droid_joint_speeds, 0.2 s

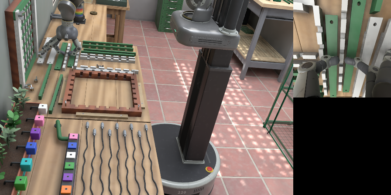R joints 21 66 10 77 -26 43 -16, 689 -157 799, 3 0 -100, 100 0 3, 13, tips 0 -19 158, 30 125 157, 0 17 160, -30 125 157. Torso joints 849. Base. Camera 512 1468 1600, -16 -83 -54, -99 10 13

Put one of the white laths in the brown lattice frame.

[0.00, 0.00, 0.00, 0.00, 0.00, 0.00, 0.00, 0.98, 0.000, 0.028, -0.001, 0.000, 0.000, 0.000, 0.000, -0.022, 0.000, 0.000, 0.000, 0.000, 0.000, 0.000, 0.000, 0.00]
